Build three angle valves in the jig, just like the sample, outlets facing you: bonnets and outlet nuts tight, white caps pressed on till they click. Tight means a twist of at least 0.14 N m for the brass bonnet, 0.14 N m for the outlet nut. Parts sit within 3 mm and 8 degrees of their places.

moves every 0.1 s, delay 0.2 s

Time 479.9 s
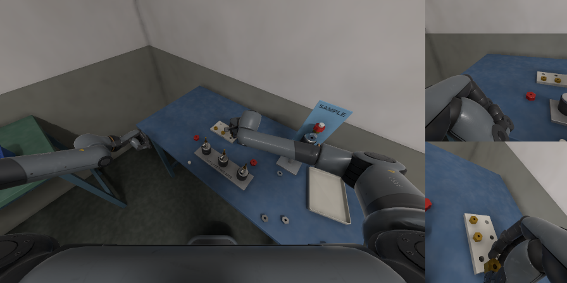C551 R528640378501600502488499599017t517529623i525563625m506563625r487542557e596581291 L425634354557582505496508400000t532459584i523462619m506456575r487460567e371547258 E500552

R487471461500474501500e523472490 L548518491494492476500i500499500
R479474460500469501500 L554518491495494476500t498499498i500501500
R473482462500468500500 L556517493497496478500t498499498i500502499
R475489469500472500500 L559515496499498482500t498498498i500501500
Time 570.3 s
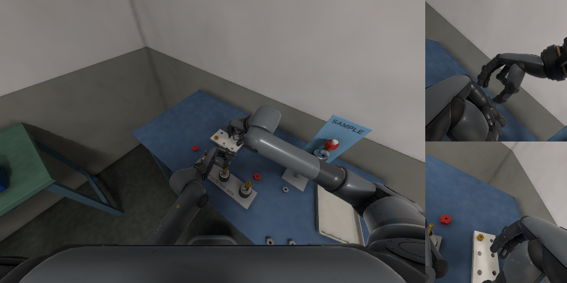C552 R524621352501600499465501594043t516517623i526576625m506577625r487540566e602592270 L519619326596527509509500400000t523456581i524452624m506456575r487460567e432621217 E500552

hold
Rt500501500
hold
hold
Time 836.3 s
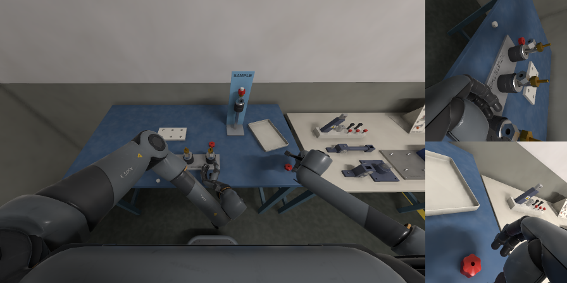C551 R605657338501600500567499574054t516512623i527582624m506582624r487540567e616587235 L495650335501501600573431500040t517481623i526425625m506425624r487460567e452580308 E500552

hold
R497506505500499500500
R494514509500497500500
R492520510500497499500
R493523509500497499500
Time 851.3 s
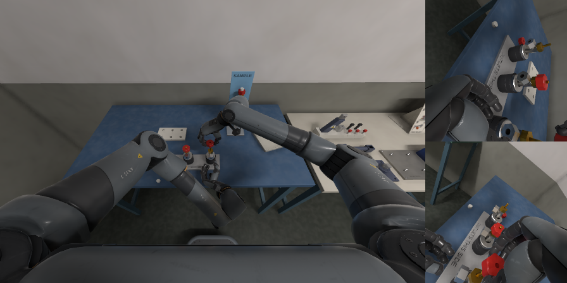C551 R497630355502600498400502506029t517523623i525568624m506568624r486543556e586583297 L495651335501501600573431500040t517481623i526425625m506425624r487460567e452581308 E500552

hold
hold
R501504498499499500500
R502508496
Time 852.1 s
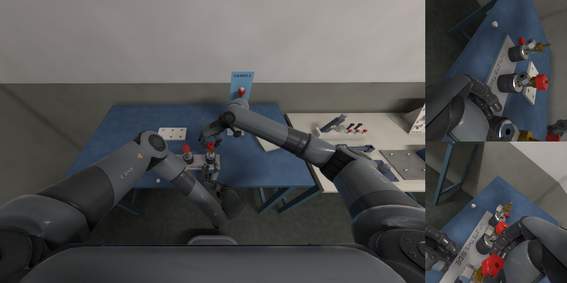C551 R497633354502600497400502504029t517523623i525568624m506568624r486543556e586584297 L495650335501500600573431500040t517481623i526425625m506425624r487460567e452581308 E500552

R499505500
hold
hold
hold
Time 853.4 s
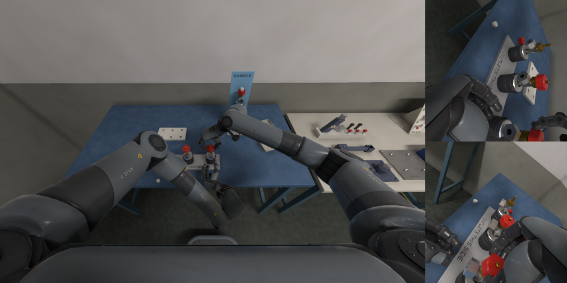C551 R497640355502600496400502504029t517523623i525568624m506568624r486543556e583586297 L495650335501501600573431500040t517481623i526425625m506425624r487460567e452581308 E500552

hold
R500500500t501512498i500494499m500494498 L491501496498500492500t500503500i500497500m500497500
R500499500t500504500i500498500m500498500 L480501492497500483500t500508500i501493500m500493500
Rt500499500i500501500m500501500 L469501488497499474500m500493500
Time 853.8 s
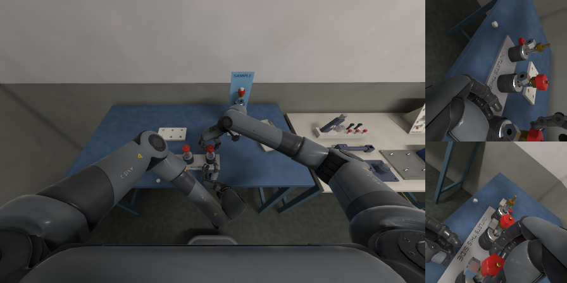C551 R497641355502600497400502504029t517523623i525568624m506568624r486543556e583587297 L495650335501500600573431500040t517481623i526425625m506425624r487460567e452581308 E500552

R499498500t500499500i500501500 L462502485496498468500
R499491500t500499500i500502500m500502500 L457503483495498463500i500498500
R499482501t500498500i500503500m500502500 L454502481495497460500
R500476501t500495500i501506500m500507500r500499502 L453502480494495459500
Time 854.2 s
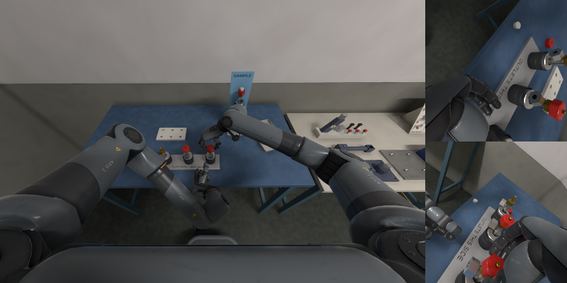C551 R497640355502600496400502504032t516521624i526569625m506570625r486543556e583586297 L483651330501506600543410505053t517488623i527419625m506418624r487460567e433576311 E500552

R500476500t500490500i501511500m500511500r500499505 L453502480494495458500e425471464
R500485499i501510500m500510500r500497507 L455501482494494459500e431468455
Rr500498507 L459500484493493460500e437471443
R500499500r500499505 L465500488492493463500e447478435
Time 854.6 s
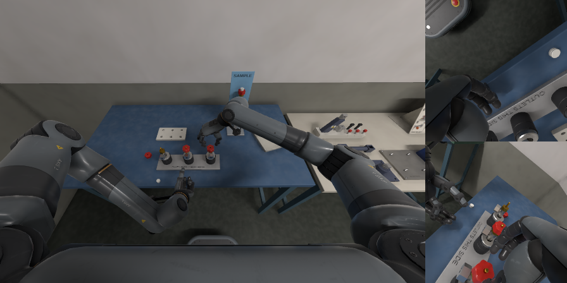C551 R497631356502600497400502504043t516517624i526576625m506576625r487542558e585583298 L463652322500514599482403514055t517489623i527418625m506418624r487460567e400564301 E500552

Rr500500503 L470500491492493467500e460484436
Re500501499 L472498494492492470500e473485446
Rt501500500r500500501 L474498497491491471500e483486460
Re501497501 L476498499491490472500e492485477
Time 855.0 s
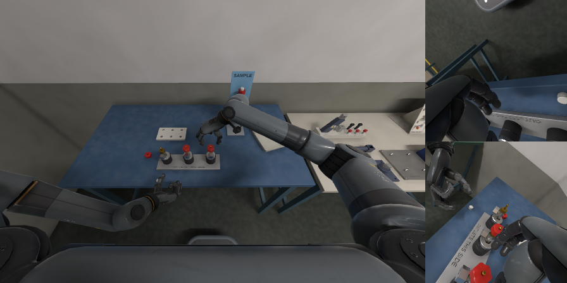C551 R497629356502600496400502504055t516511624i527582625m506582625r487540566e585583298 L449652317500526597431430519055t517489623i527418625m506418624r487460567e377554275 E500552

L478497501490488471500
L479494504487484466500
L479493505484480463500
L482490508483477463500
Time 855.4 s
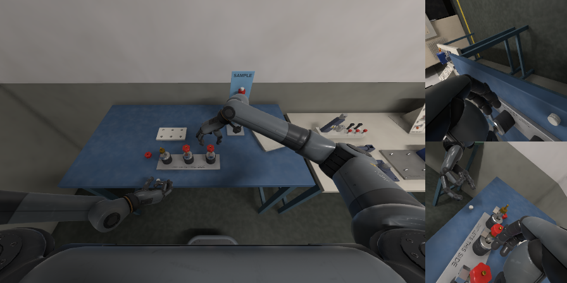C551 R497629356502600497400502504055t517511624i527582625m506582625r487540566e585582299 L438651315500540592406469513055t517489623i527418625m506418624r487460567e372547263 E500552

L485489511482475465500
L489487514481472467500
L490487517480470470500
L491488519480468472500
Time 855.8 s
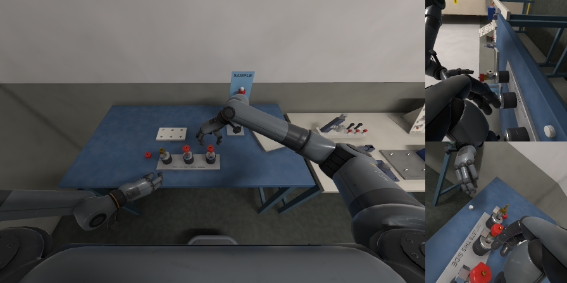C551 R497629356502600496400502504055t517511624i527582625m506582625r487540566e585582298 L430647318499563578405523481055t517489623i527418625m506418624r487460567e372543260 E500552

L491489521479466475500
L489490524479464479500
R500500500 L487493527479464483500e501493503
L484498531480468488500
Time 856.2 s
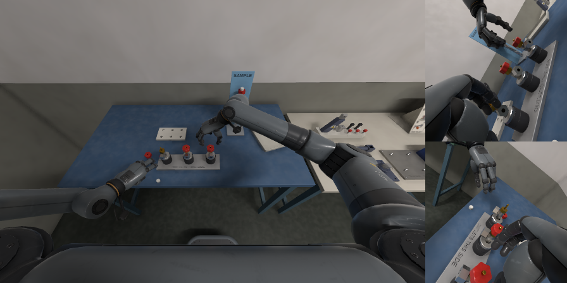C551 R497629356502600496400502504055t517511624i527582625m506582625r487540566e585582298 L426643325499585553442543430055t517489623i527418625m506418624r487460567e371540256 E500552

L482502534482472491500
L478511539483478495500
L473519546484486498500
L473521548487492500500
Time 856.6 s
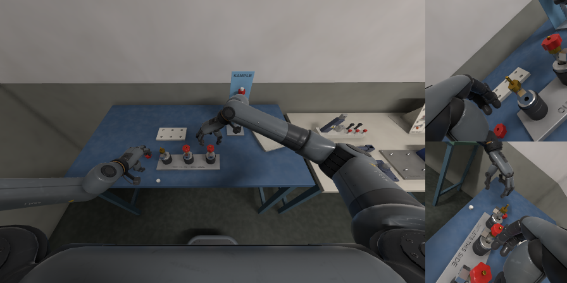C551 R497630356502600497400502504055t517511624i527582625m506582625r487540566e585582299 L419642338499597524492524403055t517489623i527418625m506418624r487460567e372538260 E500552

L476520543490496501500e516506540
L483519530494498501500
L491517517497499501500
L496513505
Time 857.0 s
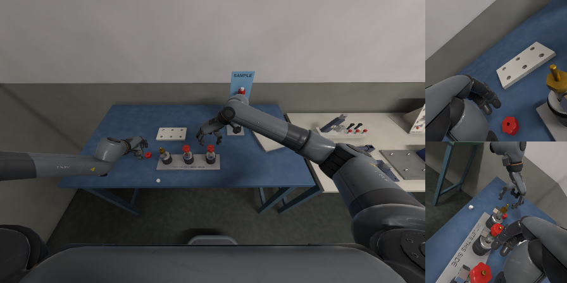C551 R497630356502600497400502504055t517511624i527582625m506582625r487540566e585582298 L408651356500600503508503400055t517489623i527418625m506418624r487460567e377541275 E500552

hold
hold
hold
hold
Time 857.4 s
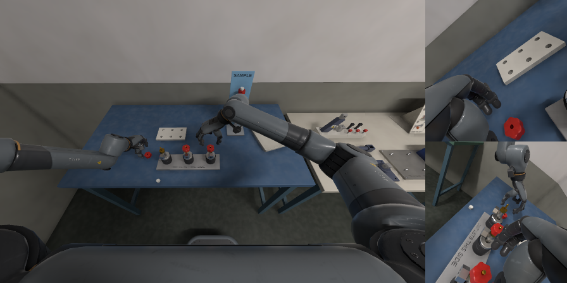C551 R497629356502600497400502504055t517511624i527582625m506582625r487540566e585582298 L405656361499600500509500400055t517489623i527418625m506418624r487460567e380544280 E500552

hold
L501508502500492500500
L502515503500485500500
L503521504500484500500
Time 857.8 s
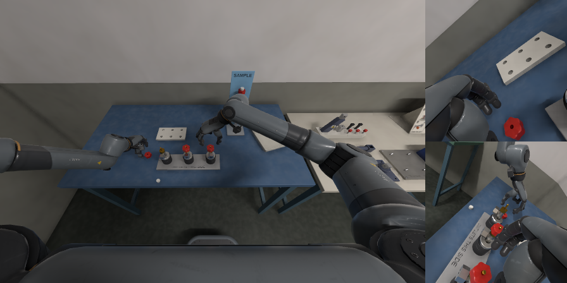C551 R497629356502600496400502504055t517511624i527582625m506582625r487540566e585582298 L405656361499600500509500400055t517489623i527418625m506418624r487460567e379544280 E500552

L503523505500486501500
L502521502500490501500
L501515501e506510507
L500508500e504506505
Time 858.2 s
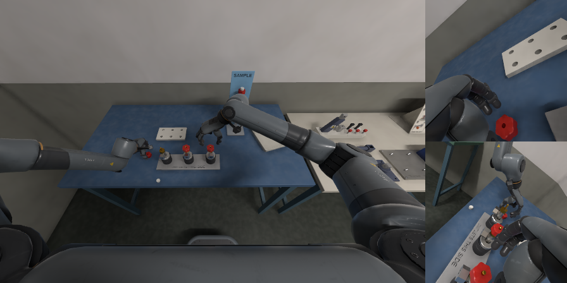C551 R497629356502600497400502504055t517511624i527582625m506582625r487540566e585582298 L406664363499600500531500405055t517489623i527418625m506418624r487460567e383551286 E500552

L500502499500499500500e501501501
hold
hold
L501501501t500496500i500503500m500503500
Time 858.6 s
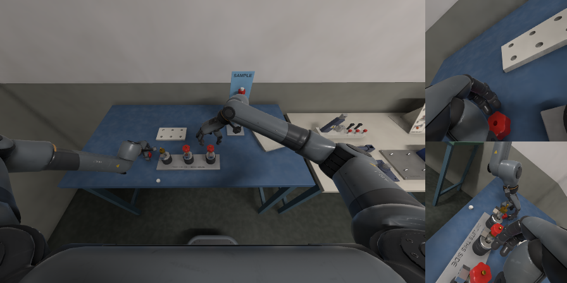C551 R497630356502600497400502504055t517511624i527582625m506582625r487540566e585582298 L406669363499600500535500406055t517489623i527418625m506418624r487460567e385554288 E500552

Lt500491500i499508500m500508500
Lt500487500i499512500m500512500
Lt500489500i499512500m500512500
Lt500490500i499507500m500510500
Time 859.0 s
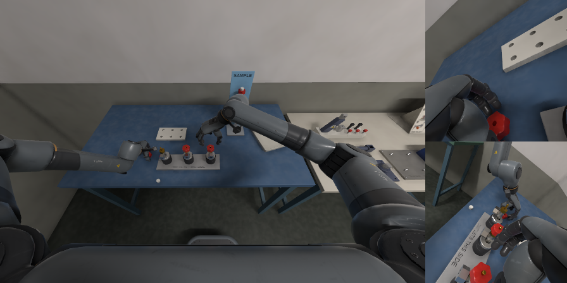C551 R497629356502600496400502504055t517511624i527582625m506582625r487540566e585582298 L406669363499600500535500406049t517486623i526421625m506421624r487460567e385554288 E500552

Lt500502500i500505500m500505500
Lt500499499i500501499m500501499
Lt500492498i500503499m500503498r500500498
Lt501484497i500505499m500504498r500500497
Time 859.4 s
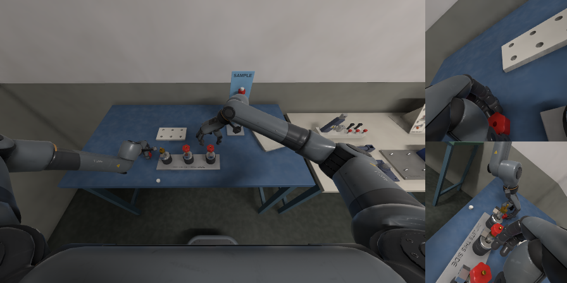C551 R497629356502600497400502504055t517511624i527582625m506582625r487540566e585582298 L406669363499600500535500406031t517478624i526431625m506431625r487460567e385554288 E500552

Lt501484497m500506498
L500498500t501485497i499508499m500508498r500500497
L500492499i499509498m500509498r500500497
L500483499
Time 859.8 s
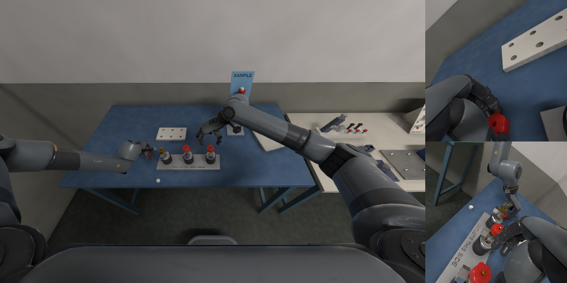C551 R497629356502600496400502504055t517511624i527582625m506582625r487540566e585582298 L406669363499600500535500406029t517476623i526431625m506430624r487460564e385554288 E500552

L500473500r500500497
L500463500e494473491
L500453500e492469486
L501446500t502485496i499507498m500508497r500499498e489471478
